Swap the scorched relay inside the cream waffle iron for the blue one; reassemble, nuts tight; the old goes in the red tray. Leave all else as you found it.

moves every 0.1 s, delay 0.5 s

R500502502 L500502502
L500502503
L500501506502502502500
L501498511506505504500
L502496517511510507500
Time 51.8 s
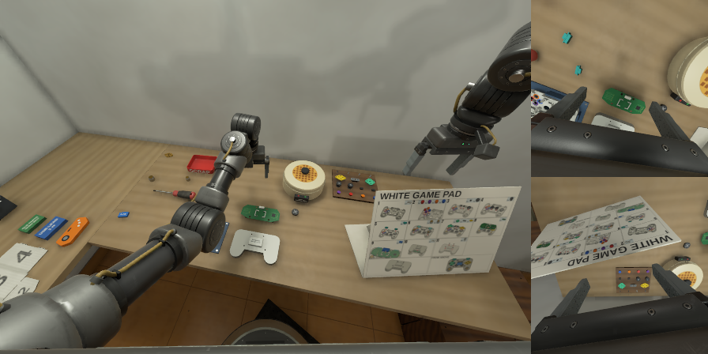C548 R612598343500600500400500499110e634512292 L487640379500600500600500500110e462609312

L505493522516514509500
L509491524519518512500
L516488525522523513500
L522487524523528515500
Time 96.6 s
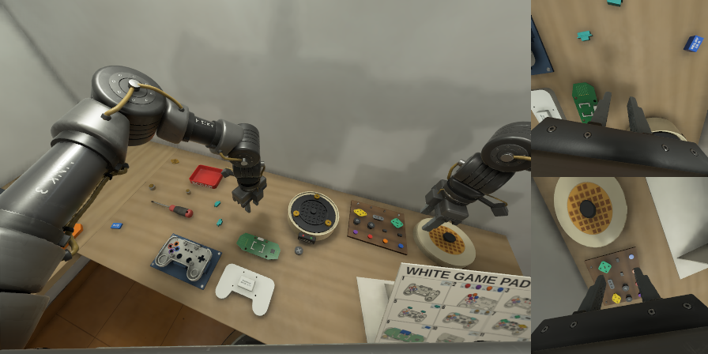C549 R622640324500600500461500408050e646545271 L487653346500600501566499575030e438545323

R494501503500499500500e489498519 L505500497 B500500487
R492501506500498500500 L504501498 B500500485
R489500508500498500500 L503501498500501501500 B500500483
R485500509499497500500 L501502498 B500500482
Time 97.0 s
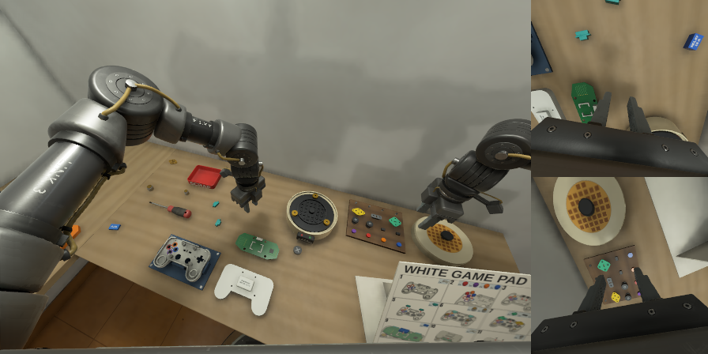C550 R620640325500600500462500408050e645544273 L487653346500600501567499574030e437545322

R482499510499497500500 L499502498500501500500 B500500481
R480499512500497499500 L498502498 B501500480
R478499513500497499500 L497502498 B501500478
R478499513500496500500 L498501498500501500500 B501500476
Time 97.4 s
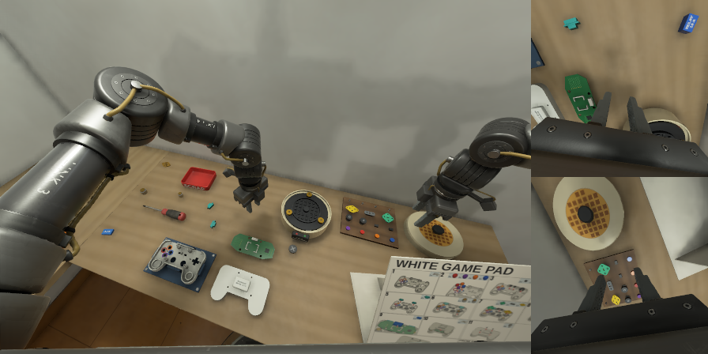C550 R617640328500600500464500407050e642543277 L489653347500600501568499573030e437545322

R478500513500496500500 L499501498 B500500476
R478500514500496500500 L500501498 B500500476
R476500515500495500500 B500500475
R475501515500495500500 L498503498 B501500474
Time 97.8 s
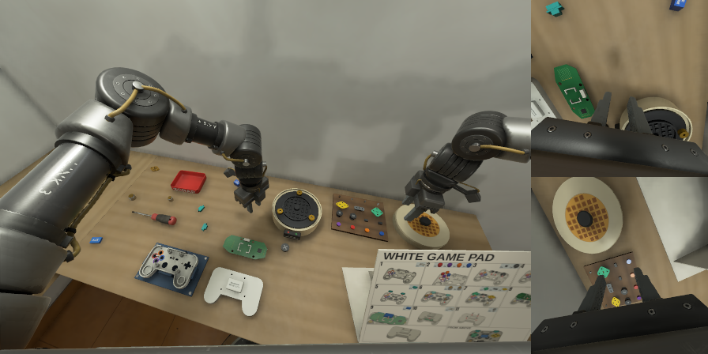C550 R610640333500600500468500405050e636543284 L489653346500600501569499573030e436546322

R473498513500495500500 L497501496 B501500474
R472498514500495500500 B501500475
R471500516499495500500 L496502499 B501500475
R471502518499495500500e473505523 B501500475
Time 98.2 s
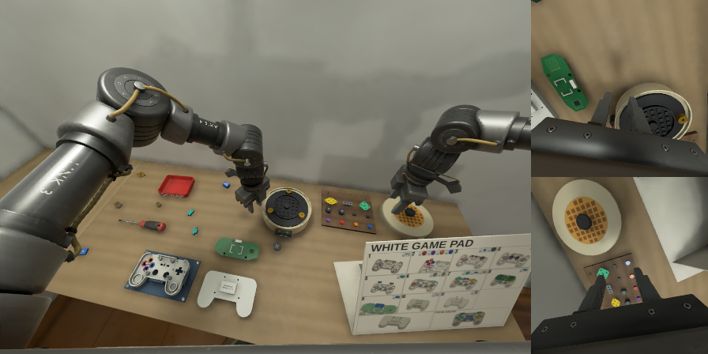C550 R602640339500600500473500404050e630542290 L490653346501600501569499572030e437546321

R473502518500495500500 B500500474
R475501515500495500500 B500500475
R474500512500495500500 B500500476
R473499510500495500500 L497500496 B500500477
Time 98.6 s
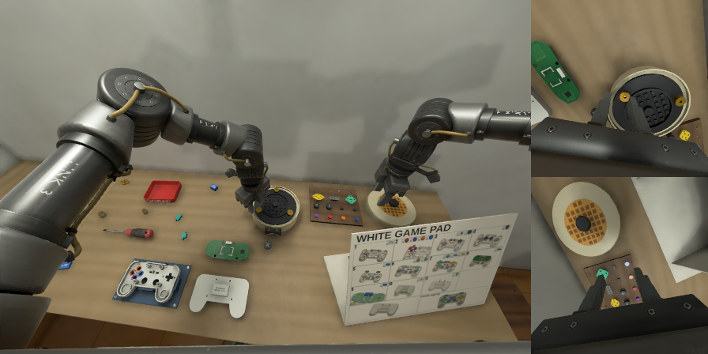C549 R593640347500600500481500402050e622542301 L489653347500600501569499572030e437546323

R472500510500496500500 L495501497 B500500478
R473500510500496500500 L494501498 B500500479
R473501510500496500500 L493502498 B500500481
R475501510500496500500 L494502499 B500500482
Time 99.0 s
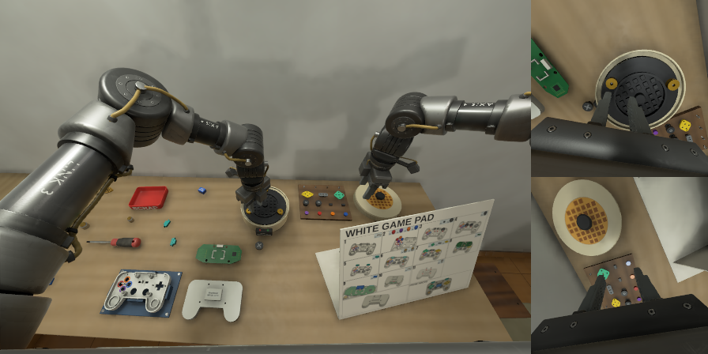C550 R583640353500600500488500401050e613541306 L490653346500600500569500572030e438546321

R477501508500496500500 L495502499500499500500 B500500483
R479500507500496500500 L496501498 B500500484
R481500504500496500500 L495501497 B499500487
R482500503500497500500 L493501496500499501500 B499500489
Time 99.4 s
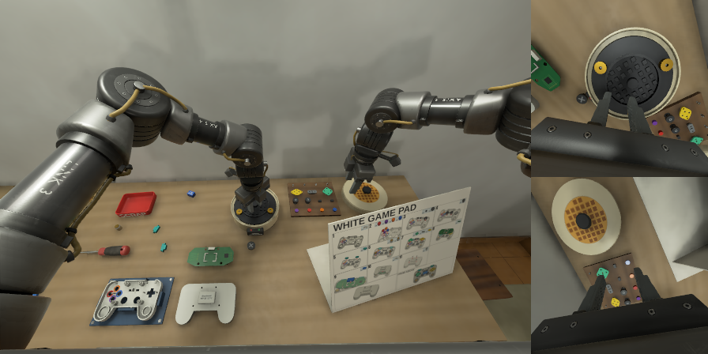C549 R573640360500600500494500400050e603542313 L489653347500600501569499572030e437545322

R482500502500497500500 L492501497 B499500491
R483500502 L492501497 B499500492
R486500501499498499500 L492501498501499500500 B499500494
R489501501 L492502498 B499500496
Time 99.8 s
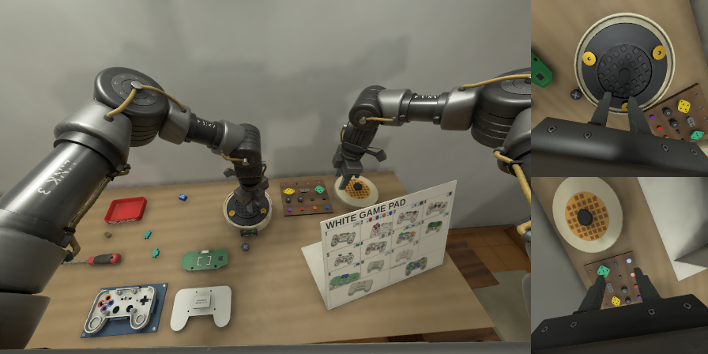C550 R565640363500600500500500400050e596542316 L489653346501600500569499573030e437545322

R491501500500499500500 L493501498500499500500
R493501499500499500500 L493501498
R495500498 L494501498500499500500
R495500498 L495502498
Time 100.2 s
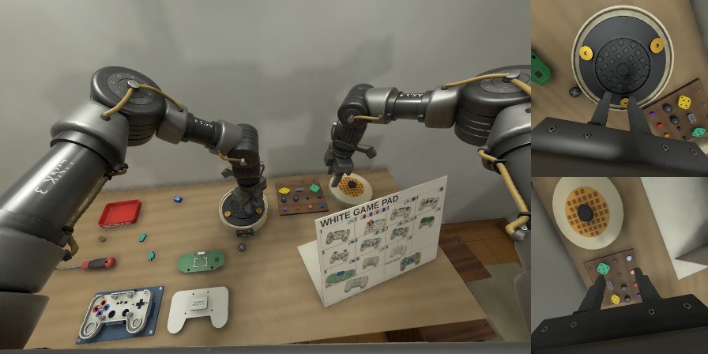C550 R559640366500600500504500400050e590543318 L487653346500600501568500573030e436545322

hold
hold
hold
L497501498500500501500
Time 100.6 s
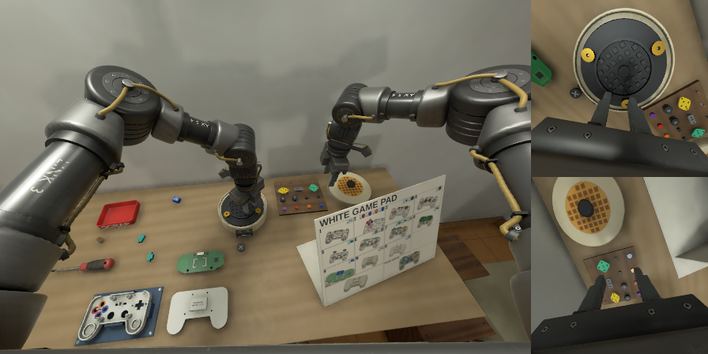C550 R556640367500600500506500400050e587543319 L485653346501600501567499574030e434545322

Re498505501
hold
hold
L498500498
hold
